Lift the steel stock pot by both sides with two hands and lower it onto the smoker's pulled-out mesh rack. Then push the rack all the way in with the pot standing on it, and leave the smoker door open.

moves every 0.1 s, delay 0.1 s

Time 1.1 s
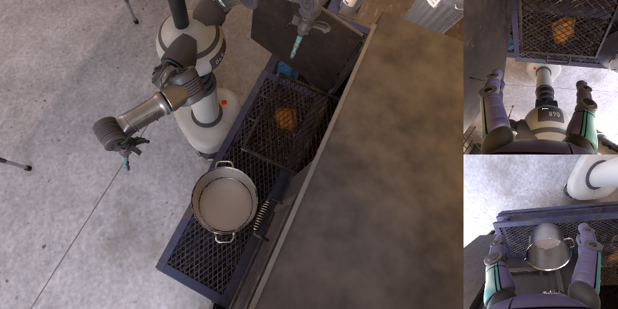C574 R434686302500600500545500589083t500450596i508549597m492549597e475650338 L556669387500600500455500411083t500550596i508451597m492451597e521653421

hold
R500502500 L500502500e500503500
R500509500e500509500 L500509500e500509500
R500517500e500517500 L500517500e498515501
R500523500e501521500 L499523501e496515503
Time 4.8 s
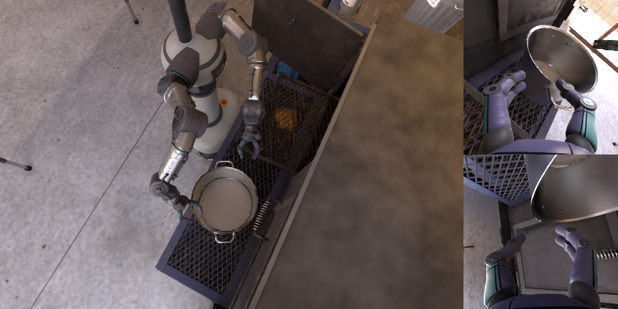C574 R473730260559560446573489567035t500476596i508523597m492523597e473679325 L519729312492546412406468492035t500524596i508477597m492477597e524696404

R500502500
hold
L500500500
hold
Ri500499500m500499500
R500503500t500504500i500496500m500496500
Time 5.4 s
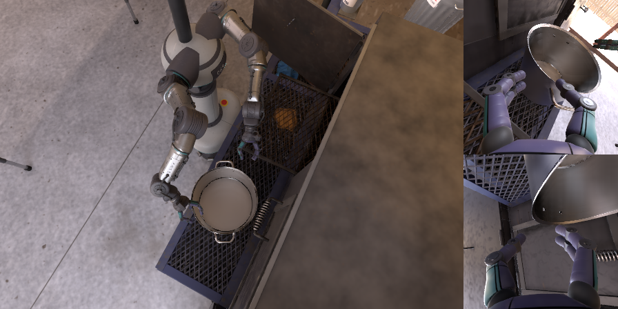C574 R473731259559561446573489567035t500476596i508523597m492523597e473680325 L519730312492546412405468492035t500524596i508477597m492477597e524697404

R500508499t500505500i500495500m500495500
R500513499499500500500t500505500i500495500m500495500
R500517500t500505500i500494500m500494500
R500518500t500505500i500494500m500494500
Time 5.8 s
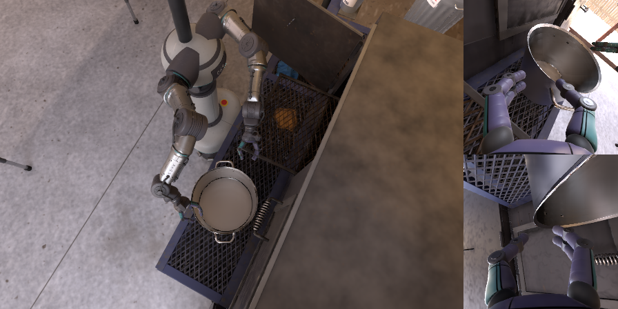C574 R473734259559560446573489567027t500480596i508519597m492519597e473682324 L519730312492546412405469492035t500524596i508477597m492477597e524697404

R500517500t500505500i500494500m500494500
R500513500t500505500i500494500m500494500
R499509500t500505500i500494500m500494500
R500505501t500505500i500494500m500494500
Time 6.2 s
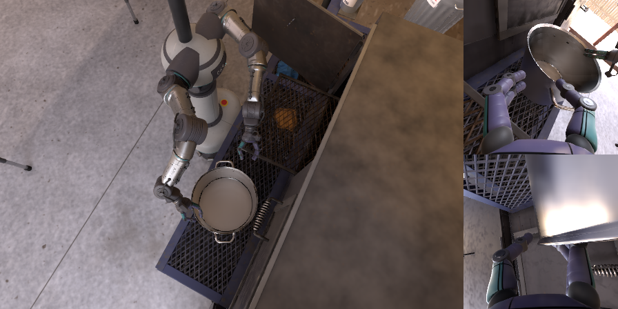C574 R473742259559560446573489567015t500486596i508512597m492512597e473685321 L519730312492546412405469492035t500524596i508477597m492477597e524697404

R500502500t500505500i500494500m500494500
R500501500t500505500i500494500m500494500
R500501500t500505500i500494500m500494500
R500501500t500505500i500499499m500498499
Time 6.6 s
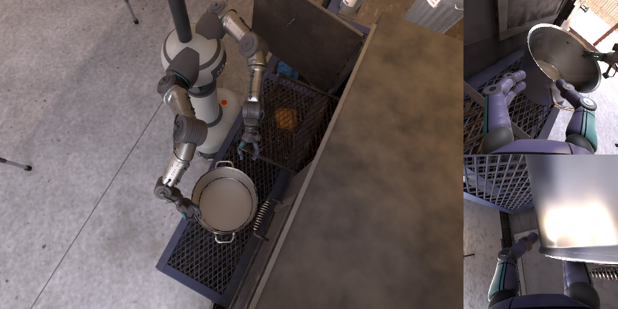C574 R473743259559560446573489567003t500492596i508507598m492506597e473686321 L519730312492546412405469492035t500524596i508477597m492477597e524697404

R500501500t500502500i500496499m500497499
R500501500t500515491i500484492m500485492
R500502500t500526478i500474483m500475483
R499502502t500530469i500470476m500471477
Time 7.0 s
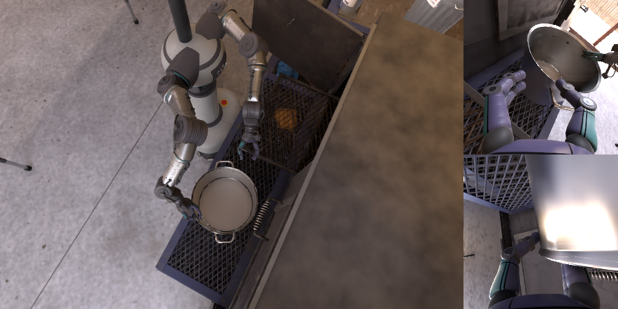C574 R473744259559560446573489567000t500495596i508505598m492504597e473686321 L519730312492546412405469492035t500524596i508477597m492477597e524697404

R499501504t500529471
R498500509t500528472i500470476m500471477
R497500514
R497501519
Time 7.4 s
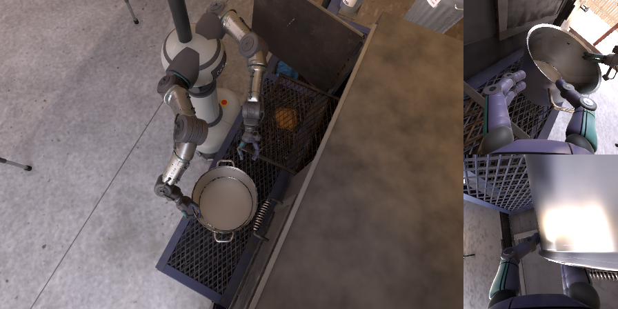C574 R473744261559560445573489567000t500496595i508504597m492503597e473686321 L519730312492546412405469492035t500524596i508477597m492477597e524697404

R498501523
R498501525m500474479
R498501525
R498501524t500531471i500473477m500476481
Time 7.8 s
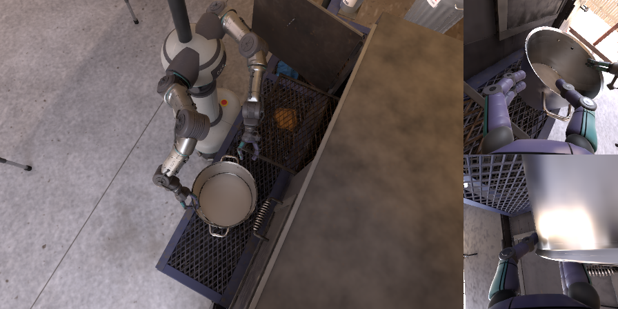C574 R471744271558560445574490566000t500493595i508502597m492500596e475681325 L519730312492546412405469492035t500524596i508477597m492477597e524697404

R499502522
R499502518i500473478m500478482
R499501513
R500501509
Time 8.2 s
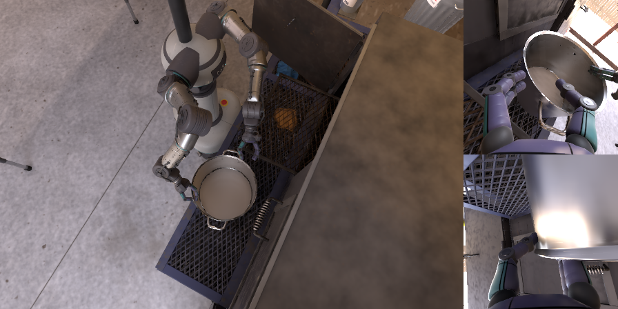C574 R470744277557561445575490566000t500493595i508503597m492500596e477680327 L519730312492546412405469492035t500524596i508477597m492477597e524697404

hold
L500500501
hold
hold
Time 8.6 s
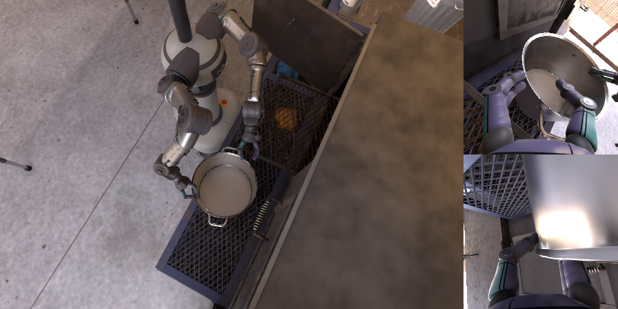C574 R471744278557561445574490566000t500494594i508503597m492501596e477679327 L519730312492546412405468492035t500524596i508477597m492477597e524697404

R497501503
R495501505t500530472i500472476
R492501510500499499500
R488501516500501499500
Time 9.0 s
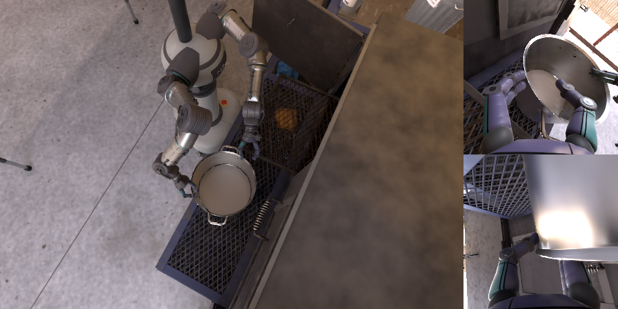C574 R469744280557561445574489566000t500494594i508503597m492501596e476679327 L519730312492546412405469492035t500524596i508477597m492477597e524697404

R485501520499501499500
R485501521499501499500 L500499500
R487501518
R492501513500499499500
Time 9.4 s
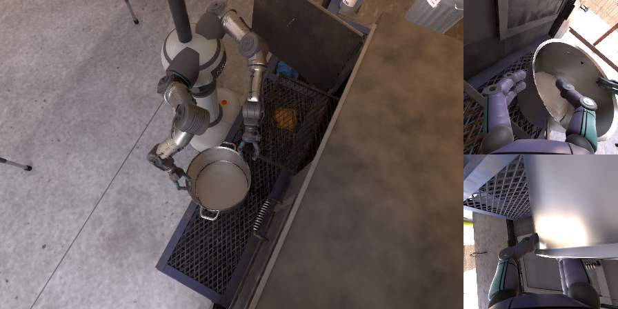C574 R463744287555560442577489563000t500494594i508504597m492500596e475678327 L519730312492546412405469492035t500524596i508477597m492477597e524697404

R496501508
R498501505
hold
Rt500530473i500470475
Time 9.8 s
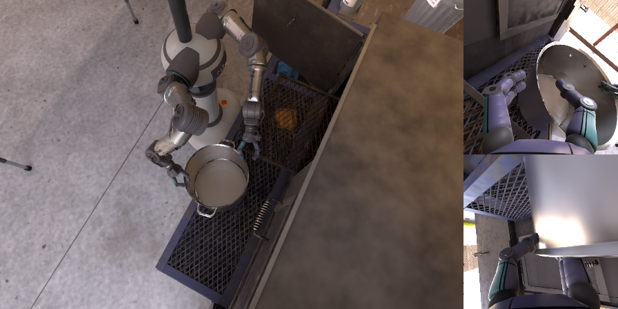C574 R462744289555560442577489562000t500495594i508504597m492501596e474678327 L519730312492546412405469492035t500524596i508477597m492477597e524697404

Rt500529475i500471477m500477483
R500501501t500516491i500484491m500488493 L499500500
R501501500t500499500i500499500m500499500
R502501499i500501500m500500499 L498500500
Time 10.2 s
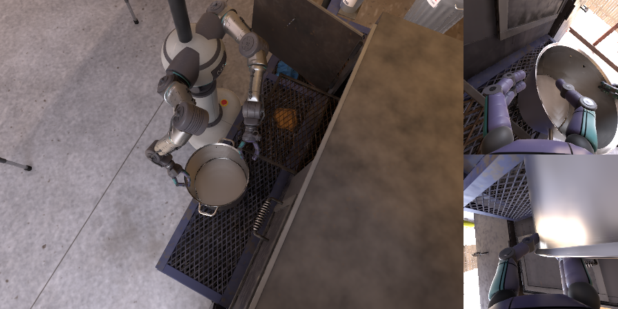C574 R463744289556560443577489563000t500494595i508505598m492502597e474677327 L519730312492546412405469492035t500524596i508477597m492477597e524697404

R502501498t500499500m500500499 L498500501e500499500
R502501498i500500499m500500499 L498500501501499499500e500499500
R501501499t500499500m500500499 L497500501501498499500e500499500
R500500497500499500500t500494500i500503499m500505500 L496501501e499498499
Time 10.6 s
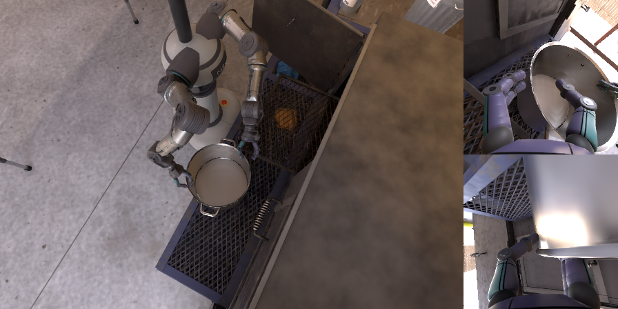C574 R464744289556560443577489563002t500493595i508508598m492504597e475677328 L519730313494547412405469491035t500524596i508477597m492477597e524696404

R500499495500499501500t500488501i500509499m500513500 L496501502501499500500e500498500
R501498492501498502500t500486501i500513498m500518499 L496501502501498500500e500498500
R503498489503498503500t500490501i500512498m500513500 L497500502501498500500e499497500
R505499486504498503500t500496500i500507499m500506500 L497500502501498499500e499498500
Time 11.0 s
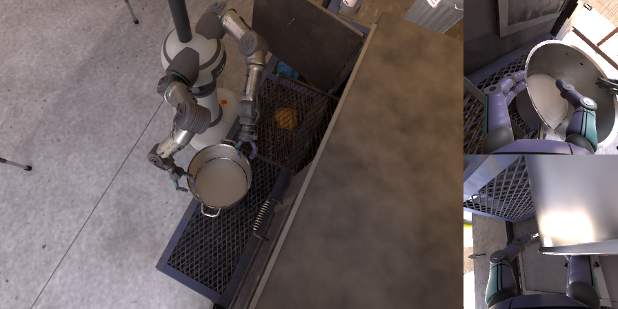C574 R465743285555564446576489564028t500480596i508520596m492519596e476677328 L517731313496548412406469488035t500524596i508477597m492477597e523695404

R506499486505497503500i500501500 L497501502
R505499489504498503500t500502500i500498501m500499500 L498500501
R504499493502499502500i500497501 L499500501501499500500
R502500496501499501500 Le502503500
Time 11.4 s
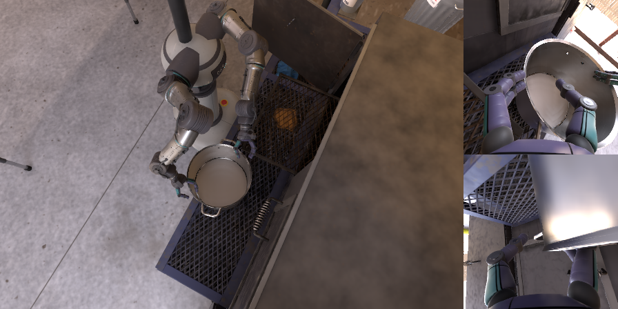C574 R467743281553569451575489565030t500479596i508521596m492520597e478678329 L516731314498549413406470486035t500524596i508477597m492477597e523695405

R501500498 L499500500500500500500
hold
hold
L500501500
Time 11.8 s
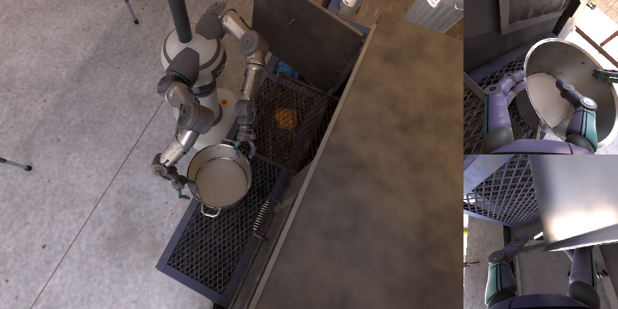C574 R467743280553569452574489566028t500480596i508519597m492519597e478679329 L516731314498549413406470486035t500524596i508477597m492477597e524696405

R500500502t500503500i500496500m500496500 L501505501500501500500t500496500i500504500m500504500
R500500503499501499500t500504500i500495500m500495500 L503509502500502499500t500495500i500505500m500505500e505507501
R500499504499502499500t500504500i500495500 L503514502i500505500m500505500e507513501
R499499505499502499500t500504500i500495500m500495500 L502518501500501499500t500495500i500505500m500505500e507519500
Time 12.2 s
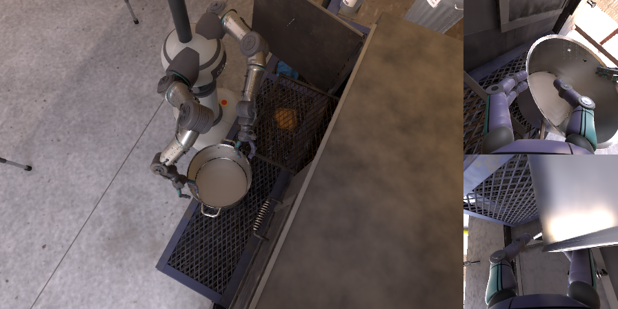C574 R467743281553569451575489565021t500483596i508516597m492516597e478678329 L517734314497549413405471487029t500520596i508480597m492480597e525697405

R499500505499501499500t500504500i500495500m500495500 L501518500t500495500i500505500m500505500e506521500
R500500504499501499500t500504500i500495500m500495500 L500516500t500495500i500505500m500505500e505520501
R500501502t500504500i500495500m500495500 L500511500t500495500i500505500m500505500e503516500
Rt500504500i500495500m500495500 L500507500t500495500i500505500m500505500
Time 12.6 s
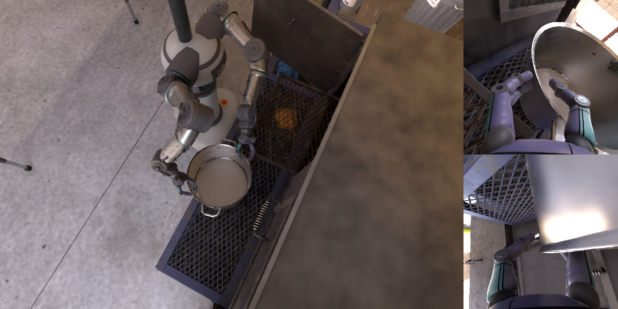C574 R467743283553567449576488564011t500488596i508511597m492511597e478678329 L517741314496549413405472488018t500515596i508485597m492485597e527706405

R500501500t500504500i500495500m500495500 L500504500t500496500i500505500m500505500
Rt500504500i500495500m500495500 Lt500496500i500505500m500505500e501505500
R500501500t500504500i500494500m500495500 L500501501t500496500i500505500m500505500
Rt500504500i500499499m500500499 Lt500495500i500505500m500505500e502505500
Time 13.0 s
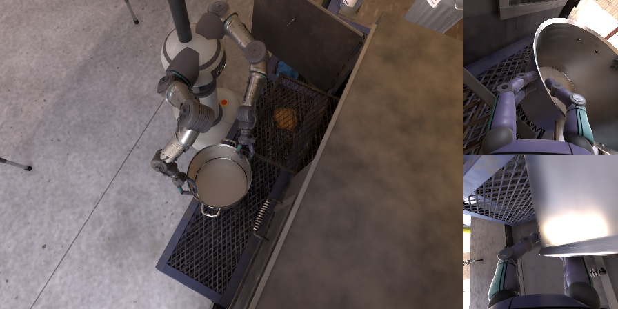C574 R467744283553567449576488564002t500493596i508506598m492506597e478678329 L517743315497549413405472488007t500510596i508492597m492492597e528709405

Rt500504500i500500499m500500499 L500501500t500501500i500505500m500505500
Rt500506497i500492496m500493497 Lt500501500i500505500m500505500e501505501
Rt500518487i500480489m500481490 L500502500t500491496i500505498m500505498
R500500500t500527475i500471480m500472481 Lt500476485i500514491m500514491e501508502
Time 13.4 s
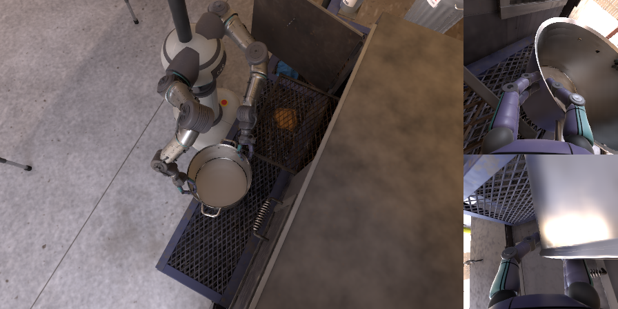C574 R467744283553567449576488564000t500496596i508506597m492506597e478678329 L517743315497549413405472488004t500511596i508496597m492495597e528711405

Rt500528471i500471478m500471479 Lt500467472i500522483m500523483
Rt500527472m500472479 Lt500468470i500525480m500525480
Rt500527473i500471478 Lt500469471i500525481
Rt500526474
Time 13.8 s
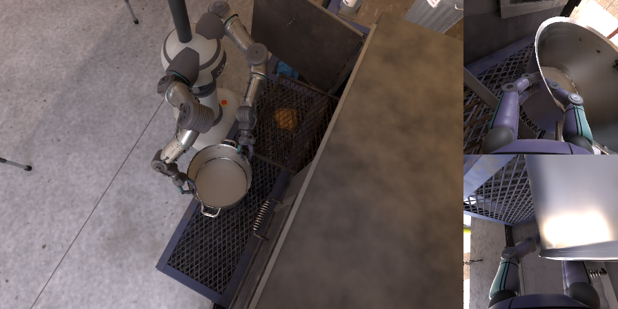C574 R467744282553567449576488564000t500497594i508505597m492505597e478678329 L517744314498550413405472487000t500507595i508496596m492496596e528713405

Rm500472478
R500497500 L500498502
R500494500 L500495502
R499488501 L499488502
R498482501 L498481502
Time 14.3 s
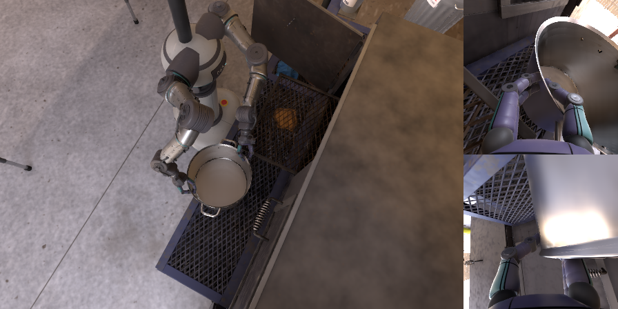C574 R467743283553567449576488564000t500497594i508505597m492505597e478678329 L517744314498550414405472486000t500507595i508496596m492496596e528712405

R497475501 L497474503
R497470502 L496468505
R495467503 L495464506
R494465503 L494463505
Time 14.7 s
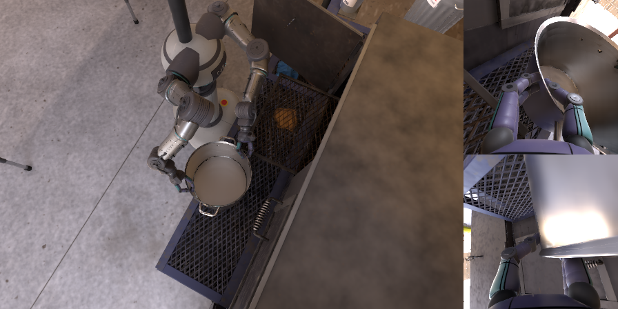C574 R466733283553568449576488564000t500497594i508505597m492505597e478671336 L516732315498550413405473486000t500507595i508496596m492496596e529704406

R494463503 L494464505
R495463503 L495464506499501501500
R497463503499499499500 L496463506
R498462503 L497463506
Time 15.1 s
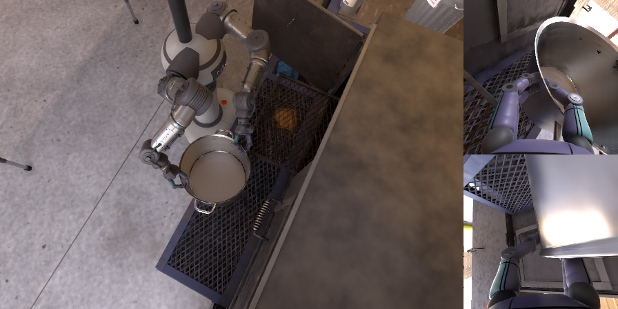C574 R464720284553568449576488564000t500497594i508505597m492505597e478667341 L514719316498550413405473486000t500507595i508496596m492496596e528697407

R500462503 L499463507499500501500
R503464504499499500500 L502464508
R508467507499498500500t500526476i500471477 L507468511499500501500e505491508
R512472510500498500500 L510473515499499501500
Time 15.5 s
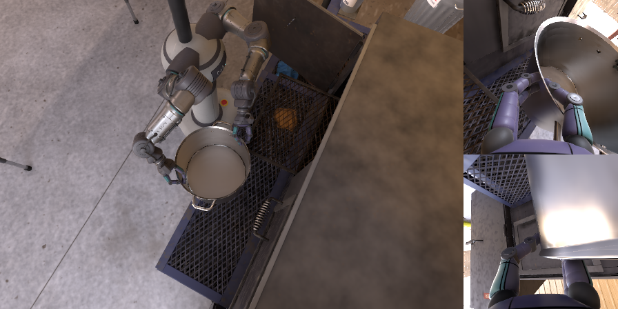C574 R464705286555567450575488565000t500497594i508505597m492505597e477663347 L513704318499550413405473485000t500507595i508496596m492495596e527689409

R512482509 L510483514
R508491507499499500500 L507491511
R504496504 L504496506499501501500
hold
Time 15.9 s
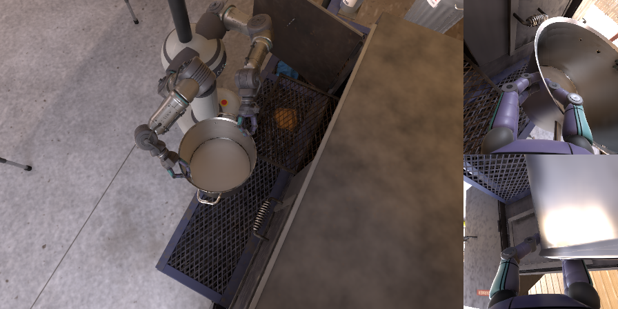C574 R469698289556567451573488567000t500497594i508505597m492505597e480662354 L518697323501550413405473483000t500507595i508496596m492495596e530686414

Lt500470472i500526480m500526480
hold
hold
Le498492504
Le493482506
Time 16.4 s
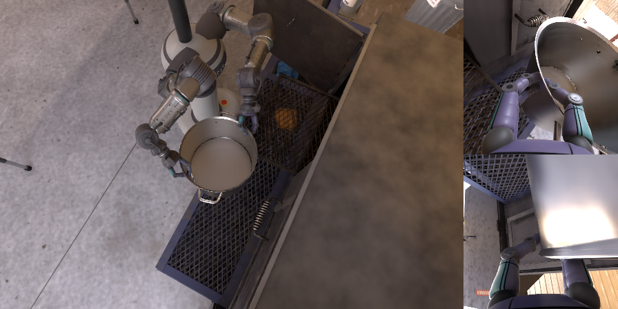C574 R470698290556567451573488567000t500497594i508505597m492504597e480662354 L518697323502550413405473482000t500507595i508496596m492496596e530686414

Le490479506
Le489480505
R500497501 Le488483504
Le488485503
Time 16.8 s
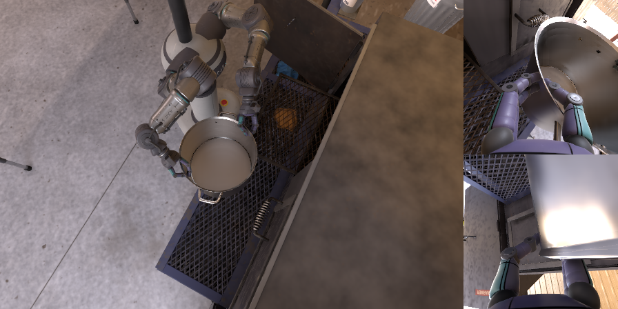C574 R469698290556567451573488567000t500497594i508505597m492504596e480662354 L518697323502550413405473482000t500507595i508496596m492496596e525678416

Le488488502
Le489490502
hold
Le498497501
